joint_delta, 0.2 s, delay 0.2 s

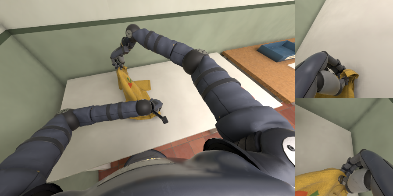R joints 83 11 -77 57 96 -63 -30, 653 33 196, 0 0 -100, 34 94 0, 0, tips 16 45 123, 20 60 125, 3 58 125, -13 54 122, -28 56 109. L joints 56 10 -90 108 29 -70 50, 378 -135 33, 0 1 -100, -64 77 1, 0, tips 16 -47 121, 19 -62 126, 4 -58 124, -13 -56 121, -27 -58 110. Torso joints 698. Base. Head -13 55. Camera 120 -16 598, 55 -13 -82, -23 -97 0

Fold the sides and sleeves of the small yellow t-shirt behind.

R465495491514481528500500t503527486i500482493m501491496r500500500l500500500 L491462481499478478528500t503478488i500521492m500505498r500501500l500501500 B500500500
